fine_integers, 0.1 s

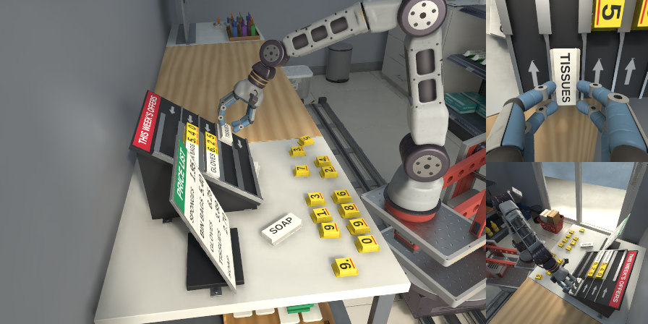R 796 -355 112, 54 -22 -82, 76 -30 58, 30, tips 19 -24 147, 18 23 146, -18 23 146, -18 -23 146. Base. Camera 1222 576 629, -38 -75 -55, -88 47 -4
79650,-35535,11212,21476,14512,4610,3036,1868,-2365,14667,1842,2271,14640,-1842,2307,14635,-1842,-2296,14643,0,0,0

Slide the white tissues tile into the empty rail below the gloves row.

79387,-35278,11408,21553,14528,4660,4679,1869,-3158,14681,1842,3171,14640,-1842,3115,14645,-1842,-3103,14653,-5,-13,0
